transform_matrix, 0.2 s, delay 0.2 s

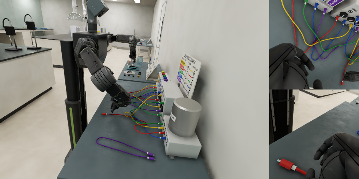R 232 -177 39, -45 -10 -89, -23 97 0, 10, tips 14 23 90, 14 56 92, 6 37 62, -8 34 56, -18 33 50. L 328 246 366, -26 -91 -32, -43 -18 88, 11, tips 14 -23 91, 14 -56 92, 6 -37 62, -9 -33 55, -18 -33 50. Base. Camera 407 -1061 628, -1 91 -41, 99 6 9
right matrix: -0.866 -0.226 -0.445 0.232 -0.202 0.974 -0.101 -0.177 0.457 0.002 -0.890 0.039; gripper: 0.010; thumb: 0.014 0.023 0.090; index: 0.014 0.056 0.092; middle: 0.006 0.037 0.062; ring: -0.008 0.034 0.056; little: -0.018 0.033 0.050
left matrix: 0.862 -0.433 -0.263 0.328 -0.369 -0.182 -0.911 0.246 0.346 0.883 -0.316 0.366; gripper: 0.011; thumb: 0.014 -0.023 0.091; index: 0.014 -0.056 0.092; middle: 0.006 -0.037 0.062; ring: -0.009 -0.033 0.055; little: -0.018 -0.033 0.050
base: 0.000 0.000 0.000

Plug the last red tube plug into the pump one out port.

right matrix: -0.869 -0.221 -0.443 0.213 -0.196 0.975 -0.102 -0.182 0.455 -0.002 -0.891 0.024; thumb: 0.015 0.023 0.090
left matrix: 0.863 -0.432 -0.263 0.327 -0.369 -0.182 -0.911 0.246 0.346 0.883 -0.316 0.366; gripper: 0.012; index: 0.014 -0.057 0.092; middle: 0.006 -0.036 0.062; ring: -0.009 -0.034 0.055
